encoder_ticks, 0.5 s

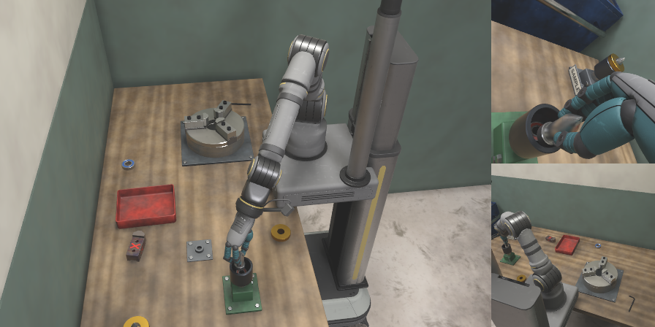R joints -73 22 -12 104 -20 21 36, 311 440 149, 0 1 -100, 72 69 1, 12, tips 12 26 104, 21 51 106, 5 50 105. Torso joints 534. Base. Camera 381 1134 1085, -9 -73 -67, -99 12 0
1221,2293,1913,3228,1818,2284,2457,12,12,26,104,21,51,106,5,50,105,534,0,0,2048

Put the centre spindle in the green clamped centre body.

1222,2299,1912,3231,1817,2278,2458,0,13,39,100,18,41,103,5,48,104,533,0,0,2048
